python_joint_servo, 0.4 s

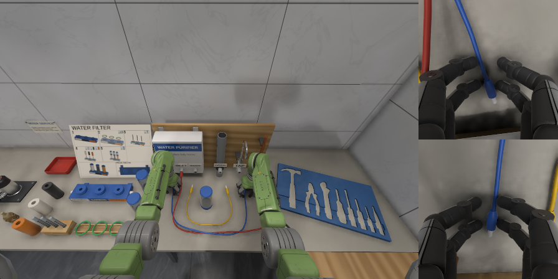R joints 1 10 26 58 145 115 47, 543 -189 15, 0 6 -100, -8 100 6, 19, tips 19 -16 146, 18 19 146, -18 20 146, -18 -16 146. L joints 0 10 32 49 36 -110 -68, 558 199 14, 1 0 -100, 24 97 0, 24, tips 19 19 146, 18 -21 146, -18 -18 146, -18 19 146. Torso joints 818. Base. Camera 114 1 828, 71 0 -70, 1 -100 0
right.servo_j([0.013, 0.170, 0.459, 1.004, 2.535, 2.006, 0.816])
right.gripper.move(0.019)
right.move_thumb(0.019, -0.016, 0.146)
right.move_index(0.018, 0.019, 0.146)
right.move_middle(-0.018, 0.020, 0.146)
right.move_ring(-0.018, -0.016, 0.146)
left.servo_j([0.002, 0.177, 0.560, 0.848, 0.620, -1.922, -1.193])
left.gripper.move(0.024)
left.move_thumb(0.019, 0.019, 0.146)
left.move_index(0.018, -0.021, 0.146)
left.move_middle(-0.018, -0.018, 0.146)
left.move_ring(-0.018, 0.019, 0.146)
torso.move(0.818)
base.move(0.000, 0.000, 0.000)

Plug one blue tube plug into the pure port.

right.servo_j([0.015, 0.170, 0.457, 1.003, 2.534, 2.001, 0.817])
right.gripper.move(0.006)
right.move_thumb(0.019, -0.010, 0.146)
right.move_index(0.018, 0.012, 0.146)
right.move_middle(-0.018, 0.013, 0.147)
right.move_ring(-0.018, -0.009, 0.146)
left.servo_j([-0.003, 0.184, 0.553, 0.840, 0.611, -1.917, -1.188])
left.gripper.move(0.014)
left.move_thumb(0.019, 0.012, 0.146)
left.move_index(0.018, -0.017, 0.146)
left.move_middle(-0.018, -0.011, 0.146)
left.move_ring(-0.018, 0.014, 0.146)
